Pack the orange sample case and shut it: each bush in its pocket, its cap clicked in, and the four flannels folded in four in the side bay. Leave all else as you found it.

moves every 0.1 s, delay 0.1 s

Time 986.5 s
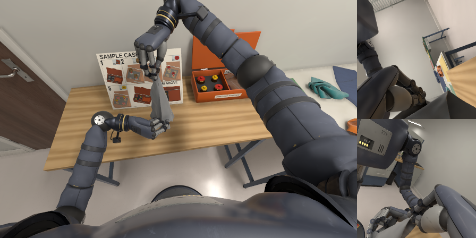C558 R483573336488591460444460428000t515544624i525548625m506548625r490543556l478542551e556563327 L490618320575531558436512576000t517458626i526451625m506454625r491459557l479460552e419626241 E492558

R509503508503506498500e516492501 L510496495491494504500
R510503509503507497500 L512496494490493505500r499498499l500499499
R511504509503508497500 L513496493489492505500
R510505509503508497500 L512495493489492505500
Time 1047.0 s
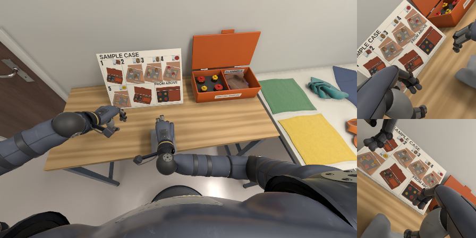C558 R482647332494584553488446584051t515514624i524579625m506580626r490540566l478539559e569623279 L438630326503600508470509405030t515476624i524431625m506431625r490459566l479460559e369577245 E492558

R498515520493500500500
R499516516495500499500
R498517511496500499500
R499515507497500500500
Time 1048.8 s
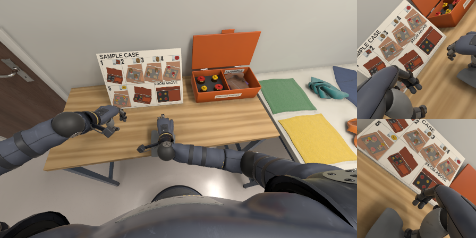C558 R481660338495590544488456589049t514515625i524579625m506580626r490540566l478539559e567623280 L438630326503600508470509405030t515476624i524431625m506431625r490459566l479460559e369577245 E492558

R501497495t500498499
Rt501500499
R500500499
hold
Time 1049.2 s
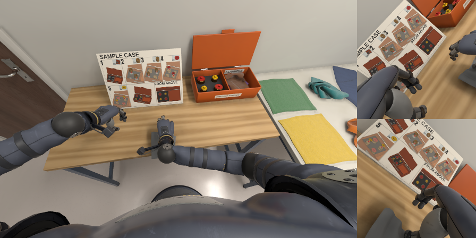C558 R481660336495590544488456589051t515514624i524579625m506580626r490540566l478539559e568623280 L438630326503600508470509405030t515476624i524431625m506431625r490459566l479460559e369577245 E492558

hold
R500493500t500495500i500505500m500505500
R501486500
R502480501
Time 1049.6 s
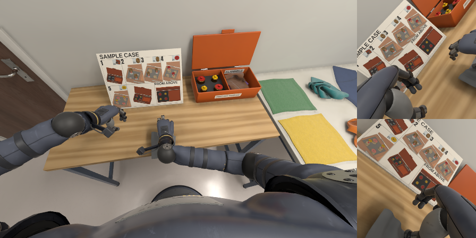C558 R482657336495590544488456589057t515511624i524583625m507583626r490540566l478539559e568623280 L438630326503600508470509405030t515476624i524431625m506431625r490459566l479460559e369577245 E492558

R503478500e504496507
R506473498
R510469496
R512467496501500500500
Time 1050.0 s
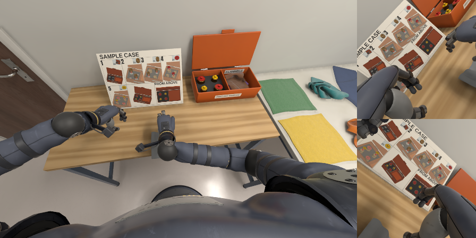C558 R484646335494590544488456589060t515509624i524584625m507585626r490540566l478539559e571621282 L438630326503600508470509405030t515476624i524431625m506431625r490459566l479460559e369577245 E492558

R511469496
R509474497
R507481498
R504490499
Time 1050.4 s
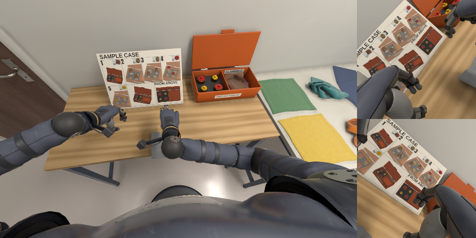C558 R488635334494589545488455588060t515509624i524584625m507585626r490540566l478539559e573620284 L438630326503600508470509405030t515476624i524431625m506431625r490459566l479460559e369577245 E492558

hold
R500500500
hold
R500500500501500500500
R500499500
R499498501501500502500
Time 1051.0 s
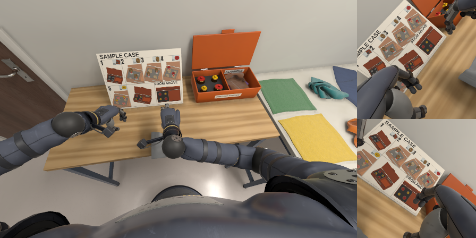C558 R488634334494589545488454588060t515509624i524584625m507585626r490540566l478539559e573620284 L438630326503600508470509405030t515476624i524431625m506431625r490459566l479460559e369577245 E492558

R498496502502500504500
R498494503504501506500e504498501
R498492503506501508500e506498502
R497490504507500510500
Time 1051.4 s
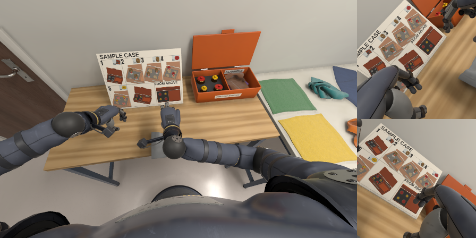C558 R487631335488585550492449585060t515509624i524584625m507585626r490540566l478539559e575619284 L438630326503600508470509405030t515476624i524431625m506431625r490459566l479460559e369577245 E492558

R496488504507499512500
R495485503508498514500
R495482501509497516500e510497498
R494480500510496518500e511496499
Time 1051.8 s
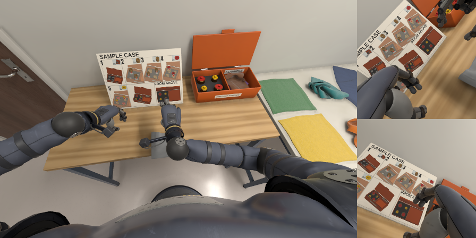C558 R484624337470575559502439579060t515509624i524584625m507585626r490540566l478539559e578619283 L438630326503600508470509405030t515476624i524431625m506431625r490459566l479460559e369577245 E492558

R493478498510495519500e512497499
R492478494510492520500e513497497
R491476490510490520500e514497496
R491476485509487520500e515496496
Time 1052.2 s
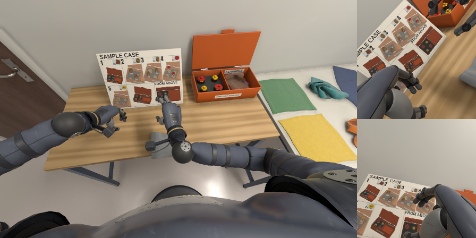C558 R480614335445554564513430570060t515509624i524584625m506585626r490540566l478539559e584618282 L438630326503600508470509405030t515476624i524431625m506431625r490459566l479460559e369577245 E492558

R491477480508484520500
R491479475507482520500
R490482469505479518500
R491485464503476516500
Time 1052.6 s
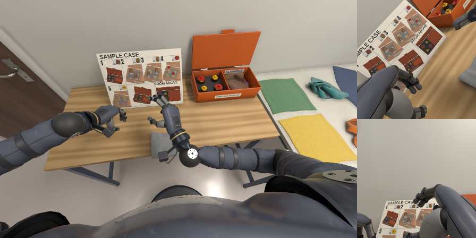C558 R475604324418528550515427567060t515509624i524584625m506585626r490540566l478539559e590616280 L438630326503600508470509405030t515476624i524431625m506431625r490459566l479460559e369577245 E492558

R492489460501474513500e518493495
R494495455498472510500e518494493
R496502452496471507500e518492493
R499508450493471503500e518490494
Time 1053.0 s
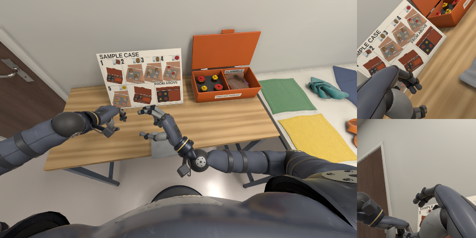C558 R471601304402515513499429571060t515509624i524584625m506585626r490540566l478539559e598613278 L438630326503600508470509405030t515476624i524431625m506431625r490459566l479460559e369577245 E492558

R501514449491471498500e518490496
R498520449496470491500e513491502
R493528452505470483500e505492509
R494538459510473477500e500492514
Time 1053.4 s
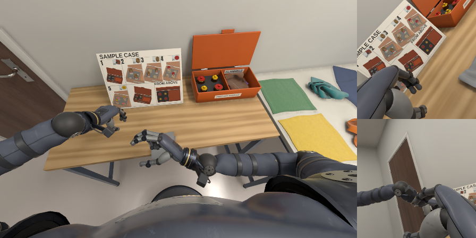C558 R470610281408527471460435565060t515509624i524584625m506585626r490540566l478539559e603609278 L438630326503600508470509405030t515476624i524431625m506431625r490459566l479460559e369577246 E492558

R499548471513478472500e497493516
R499551486520484471500e491495519
R498550501527489471500e485498521
R498547518530495472500e481500520
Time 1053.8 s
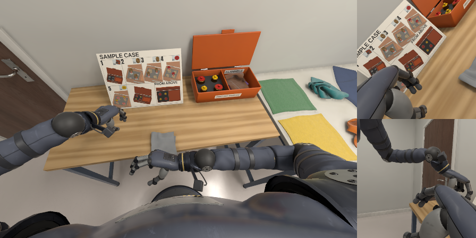C558 R471633273437569466423447535060t515509624i524584625m506585626r490540566l478539559e599608285 L438630326503600508470509405030t515476624i524431625m506431625r490459566l479460559e369577246 E492558

R501541533531500473500e481500519
R504533546532504474500e481499519
R506522555532509477500e481498518
R508510558531514480500e482498516
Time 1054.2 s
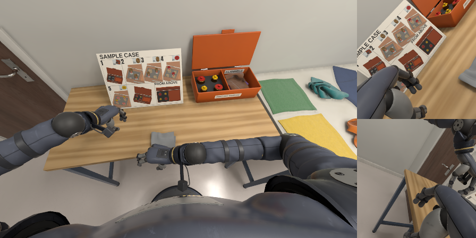C558 R473648292468594506408467519060t515509624i524584625m506585626r490540566l478539559e591607293 L438630326503600508470509405030t515476624i524431625m506431625r490459566l479460559e369577245 E492558

R510504546523518487500e486503505
R511501526514521494500e492511492
R513501511508524500500e496516482
R515498505505525504500e499516478
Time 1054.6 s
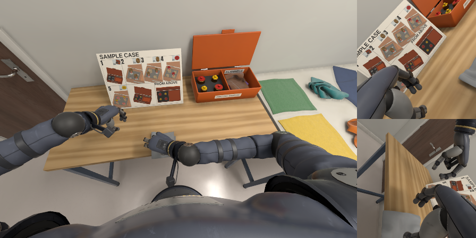C558 R479649308486592536413472540060t515509624i524584625m506585626r490540566l478539559e587611291 L438630326503600508470509405030t515476624i524431625m506431625r490459566l479460559e369577245 E492558

R516497503504524507500e501515477
R515494502504523508500e501514478
R515492502504522509500e500512479
R515490501504520510500e500511479
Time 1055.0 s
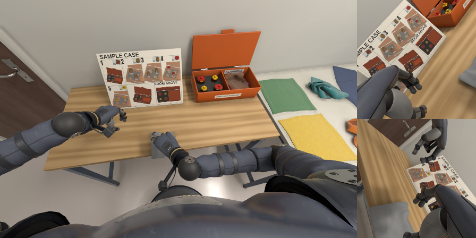C558 R485646310490589545435460564060t515509624i524584625m506585626r490540566l478539559e588616282 L438630326503600508470509405030t515476624i524431625m506431625r490459566l479460559e369577245 E492558

R515490500505519510500e501510481
R515489499505518510500e500508483
R514489499504516509500e500507484
R513490499504514509500e500506486
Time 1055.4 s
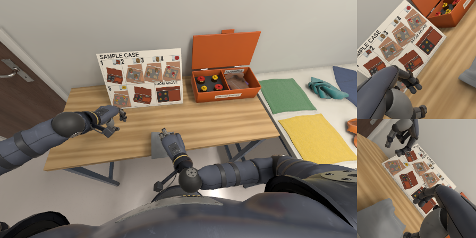C558 R492641310489584553460447575060t515509624i524584625m506585626r490540566l478539559e588619275 L438630326503600508470509405030t515476624i524431625m506431625r490459566l479460559e369577246 E492558

R512491499504512508500
R511492497503510507500
R510494497502509507500
R508495497502507506500
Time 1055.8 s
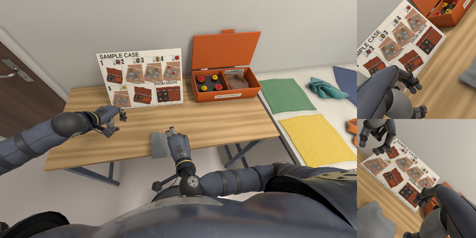C558 R497638309489580559479440577060t515509624i524584625m506585626r490540566l478539559e588621270 L438630326503600508470509405030t515476624i524431625m506431625r490459566l479460559e369577245 E492558

R506497498502505504500
R504498499501503502500
hold
hold
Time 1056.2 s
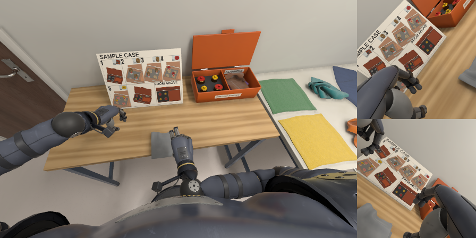C558 R498636309488579561485438577060t515509624i524584625m506585626r490540566l478539559e589622268 L438630326503600508470509405030t515476624i524431625m506431625r490459566l479460559e369577245 E492558

R498505496502500500500
R495511491504501501500
R492516487506502501500
R490520484508502501500e486508490
